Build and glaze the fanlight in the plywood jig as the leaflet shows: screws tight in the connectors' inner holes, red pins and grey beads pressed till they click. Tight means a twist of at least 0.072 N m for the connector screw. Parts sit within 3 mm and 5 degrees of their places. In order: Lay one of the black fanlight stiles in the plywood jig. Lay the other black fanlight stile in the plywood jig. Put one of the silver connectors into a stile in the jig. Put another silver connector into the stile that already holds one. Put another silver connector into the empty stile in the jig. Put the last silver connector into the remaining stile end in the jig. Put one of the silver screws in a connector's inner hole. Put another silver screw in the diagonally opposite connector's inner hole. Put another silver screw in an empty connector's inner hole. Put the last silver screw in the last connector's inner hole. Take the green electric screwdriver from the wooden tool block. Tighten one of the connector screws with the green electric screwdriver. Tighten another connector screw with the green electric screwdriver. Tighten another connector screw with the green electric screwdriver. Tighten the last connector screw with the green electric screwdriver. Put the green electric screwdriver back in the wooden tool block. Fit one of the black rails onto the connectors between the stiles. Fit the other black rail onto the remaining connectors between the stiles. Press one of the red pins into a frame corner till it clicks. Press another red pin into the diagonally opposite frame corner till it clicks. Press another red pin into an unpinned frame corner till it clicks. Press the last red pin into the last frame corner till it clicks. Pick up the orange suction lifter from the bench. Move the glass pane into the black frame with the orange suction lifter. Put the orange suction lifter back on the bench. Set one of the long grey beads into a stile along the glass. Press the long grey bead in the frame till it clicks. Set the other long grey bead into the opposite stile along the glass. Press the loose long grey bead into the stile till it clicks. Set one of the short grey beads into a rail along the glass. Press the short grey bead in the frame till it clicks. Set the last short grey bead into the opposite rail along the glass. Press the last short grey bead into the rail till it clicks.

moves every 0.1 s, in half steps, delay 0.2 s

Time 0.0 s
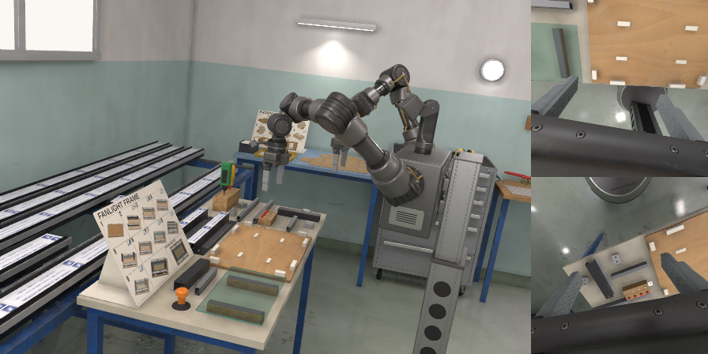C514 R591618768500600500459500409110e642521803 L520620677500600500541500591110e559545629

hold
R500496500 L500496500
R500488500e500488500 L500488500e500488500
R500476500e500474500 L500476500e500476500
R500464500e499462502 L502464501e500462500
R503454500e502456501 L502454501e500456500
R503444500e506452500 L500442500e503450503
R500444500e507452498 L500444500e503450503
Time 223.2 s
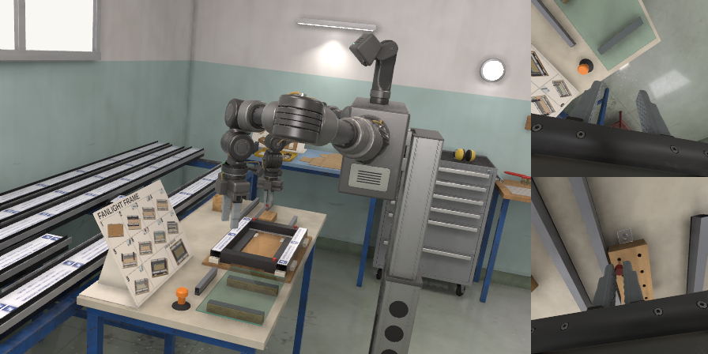C514 R522677804500600500597500476011e570570814 L490620574499600500547500412050e524538526

R466480388501472498500e439492470
R465482382498472499500e430498462
R468482382498472499500e425496456
R471482385500472500500
R474484400500476500500
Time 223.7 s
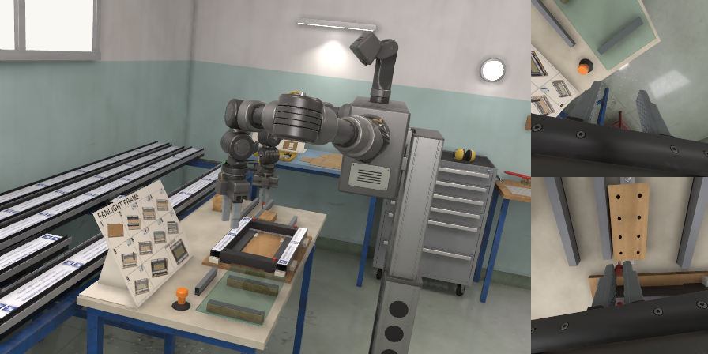C514 R515670781500600500600500495011e559567809 L490620574500600500547500412050e524538526

R476490417500480500500
R480496431500484500500
R481498435500484500500
R477502418498480499500
R473502399498476499500e434504426
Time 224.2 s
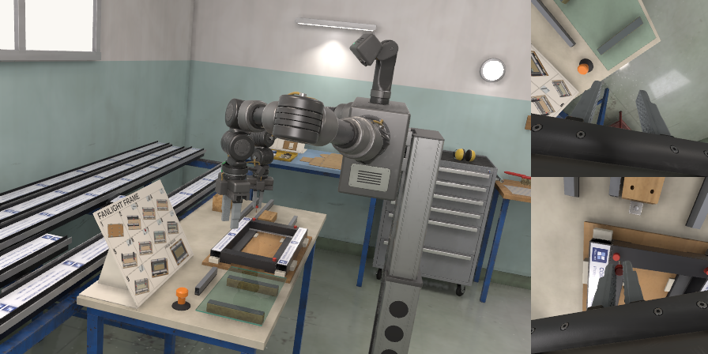C514 R509666757500600500599500515011e543567797 L490620574499600500547500412050e524538526

R468502385500472500500e428504411
R465500380500472503500e432506404
R465502380499472502500e440510403
R467502381499472502500e444506396
R468502385500470500500
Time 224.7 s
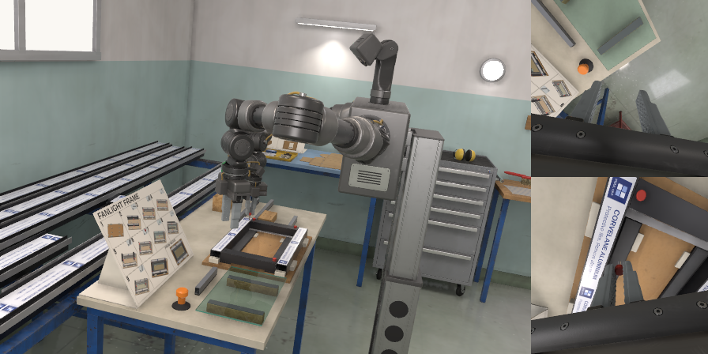C514 R502667732500600500593500536011e527568779 L490620574499600500547500412050e524538526

R468502382500470500500
R467502381499472502500
R466502378499472502500
R467502381499472502500
R468502385500472500500
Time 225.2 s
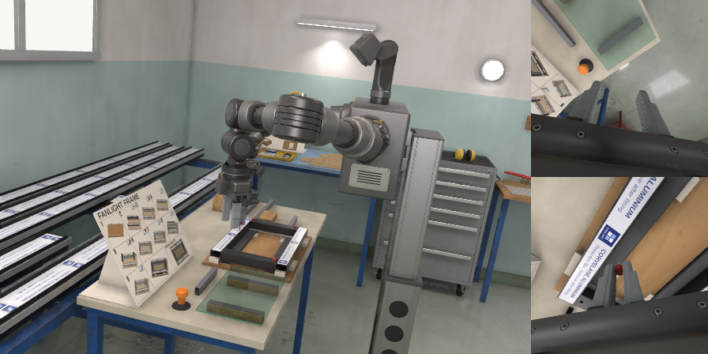C514 R494668702500600500581500558011e516570751 L490620574499600500547500412050e524538526

R473506399500476500500
R477512415500480503500
R484522445500486503500
R490526471499492502500
R498518490
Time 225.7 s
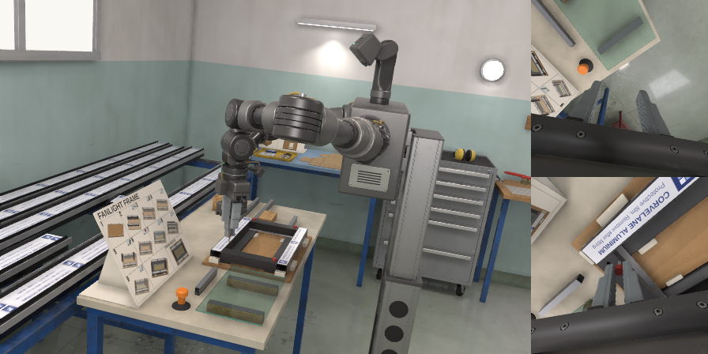C514 R486669674501600500566500575011e513572721 L490620574499600500547500412050e524538526

hold
hold
R500500500
hold
hold
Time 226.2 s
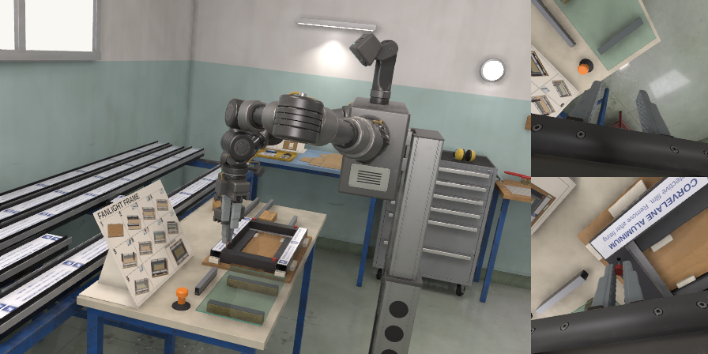C514 R485673671500600499564501577011e514575716 L490620574499600500547500411050e524538526

hold
R499502502
R499504502501500498500
R500506500
R500510500
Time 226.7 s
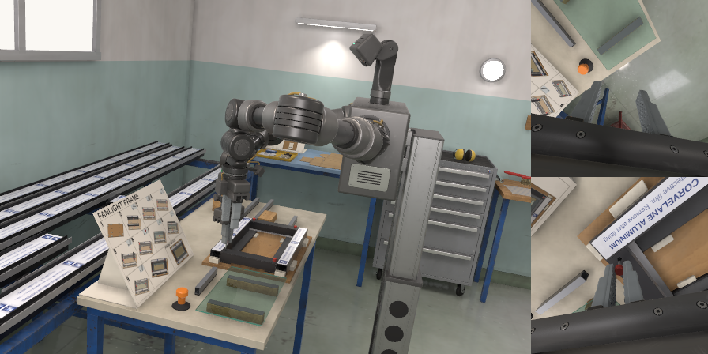C514 R485673670500600499564500577011e514575716 L490620574499600500547500412050e524538526

R500512500
R500512500
R500510500
R500510500e503500497
R500512500
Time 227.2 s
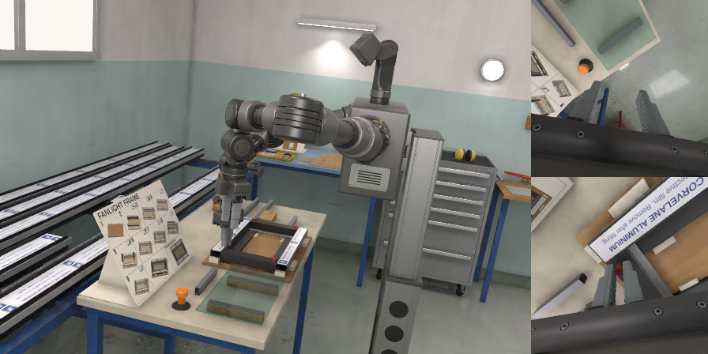C514 R485676670501600500564500577011e515577715 L490620574499600500547500412050e524538526

R500512500
hold
hold
hold
hold
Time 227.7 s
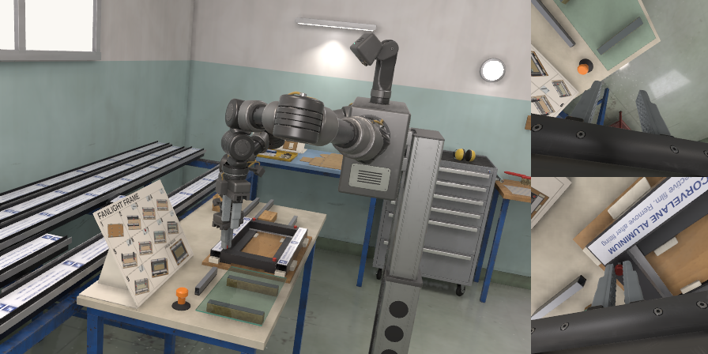C514 R485678670501600500564500577011e515578713 L490620574499600500547500412050e524538526

R500508500500500503500
R499512502
R499514502
R499516502
R499520502
R499520502
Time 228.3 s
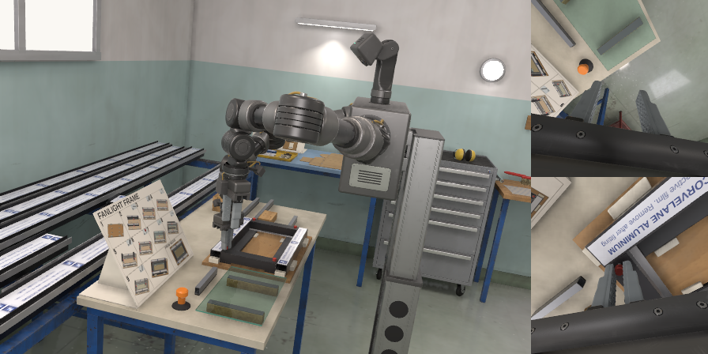C514 R485679670500600500564500577011e515578713 L491620574499600500547500412050e524538526

R499518502
hold
hold
R500506500
R500502500500500500510
R500500500500500500508
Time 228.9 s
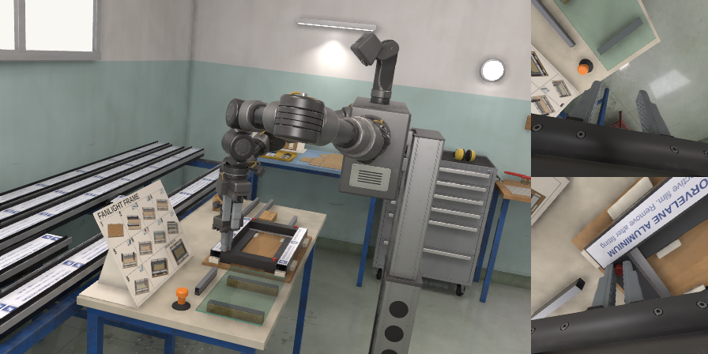C514 R485680670500600500564500577011e516580713 L491620574499600500547500412050e524538526

hold
hold
R502496501 L499502502500500500503
R503474503 L489518507
R504452508498500499531 L478540513501498498500
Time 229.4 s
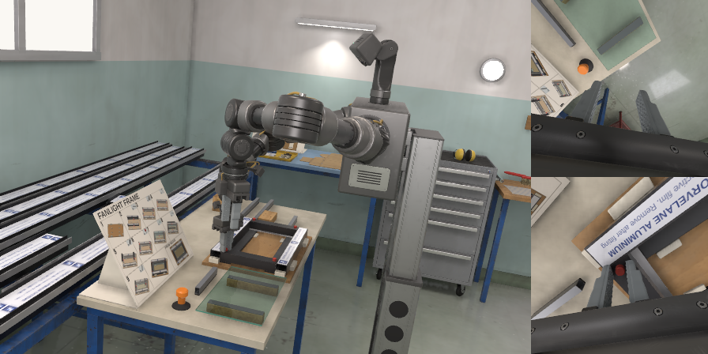C514 R485680670500600500564500577019e516580713 L490620574499600500547500412050e524538526

R511446527498502499500 L465564520
R520450554 L453582526500498500500e448520540
R534454581500504500500 L446592530
R543452601501506498500e499460617 L443594531499498502500
R549452609501506498500e508456621 L445594532e447560544
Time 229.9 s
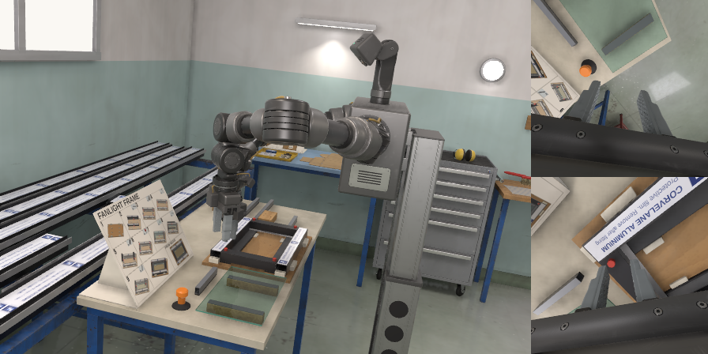C514 R487670675499600500564500577038e513572723 L484632577501600500548500412053e516541531

R548452608498506499500e516456621 L446594530500498503500e450564550
R551454608498506499500 L446596528502496501500
R548452608501506498500 L446594528
R548452611501506498500 L448588527
R548454611500506497500 L455576525500498503500
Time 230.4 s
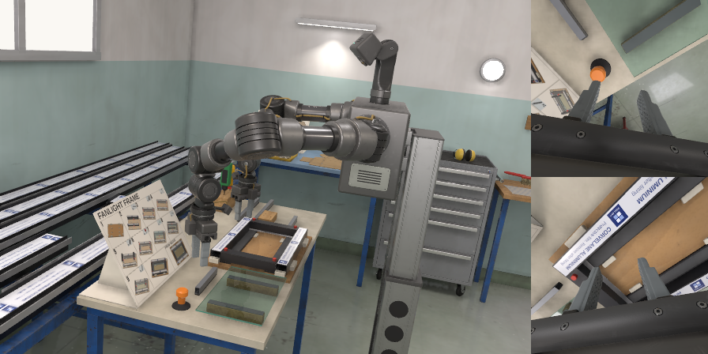C514 R499658701499600499568501573050e516562754 L470656584501600500549499413053e502554545

R549454609500506497500 L466556519
R551452610e566456599 L476538514
R551452608501504498500 L486520507
R551452608501506498500
R549452609501506498500e590450586
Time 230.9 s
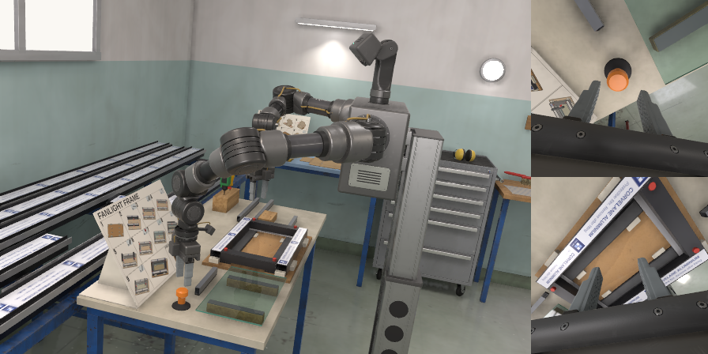C514 R510646729499600500572501570050e529552781 L459674590501600500551500414053e495566557

R549452609500506500500e598446577
R548452608500506500500e606458573
R548452608500506497500e611476570
R548454608500506497500e615484562
R548454608501506498500e617480554
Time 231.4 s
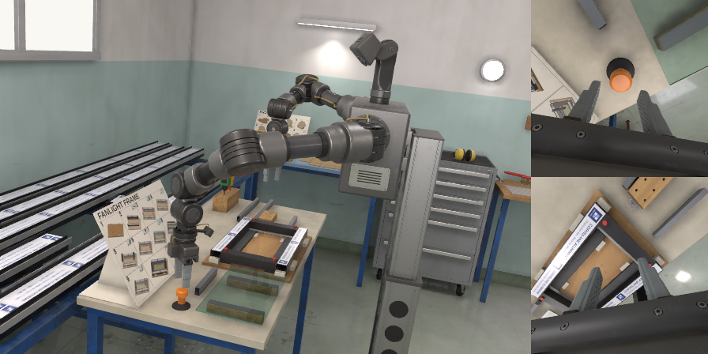C514 R523634757499600500575501566050e553541804 L459675590500600500551500414053e495567558

R546456601500506500500e608482539
R539460590500506500500e596488528
R530468570e568502518
R521478549e545506512
R509488526501502498500
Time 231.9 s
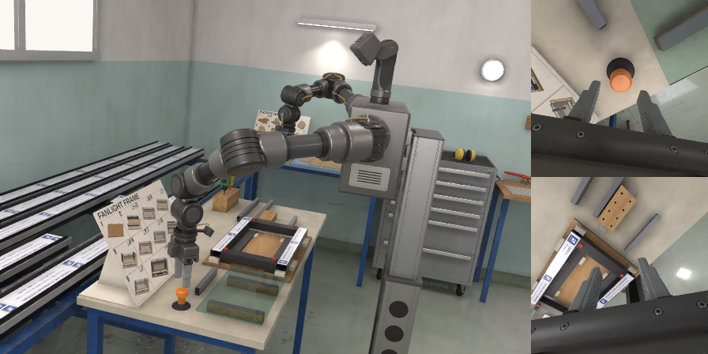C514 R534622783499600499578501562050e582537817 L459674590500600500551500414053e495567558

hold
hold
hold
hold
L504520501
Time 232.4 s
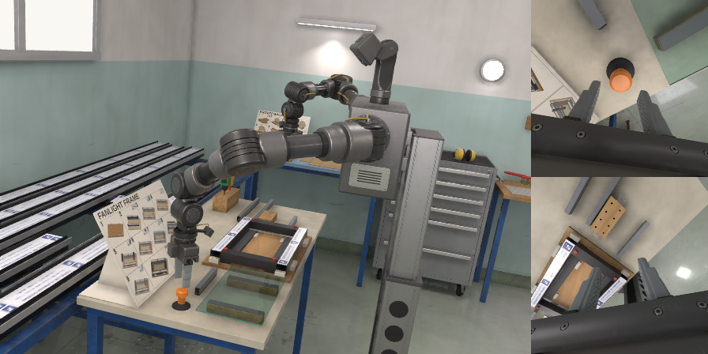C514 R537620789500600499579500561050e588537818 L459675590500600500551500414053e495567558

L504542501
L503558500
L500562500
L500554500
L500540500
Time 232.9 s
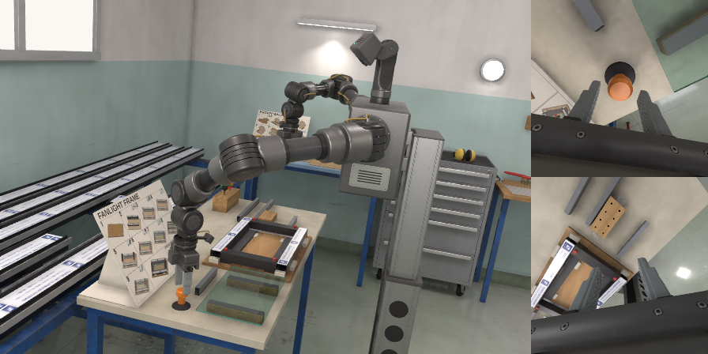C514 R537620789500600499579500561050e588537818 L459681590500600500551500414053e494571560

L500520500
hold
hold
L500498500500500500460
L500498500500500500460
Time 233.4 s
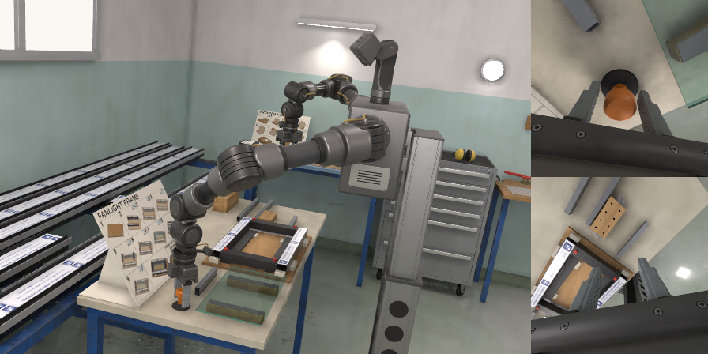C514 R537620789500600499579500561050e588537818 L459690590500600500551500414053e494578562

L500500500500500500460
L500500500
L500500500500500500461
hold
hold
hold
